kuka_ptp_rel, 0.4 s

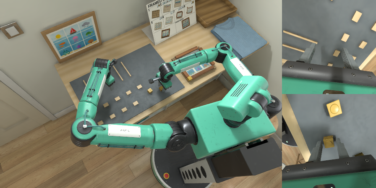R joints 83 0 -90 98 83 -91 -7, 442 142 37, 0 0 -100, 97 26 0, 37. L joints -35 111 30 106 105 -79 -38, 511 483 129, 0 -1 -100, -89 -45 1, 70. Torso joints 553. Base. Camera -68 481 1188, 39 -15 -91, -29 -96 3

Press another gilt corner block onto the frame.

R: PTP_REL {A1 0.00, A2 -0.04, A3 -0.01, A4 -0.09, A5 0.03, A6 -0.02, A7 -0.03}
R: GRIP(16.9)
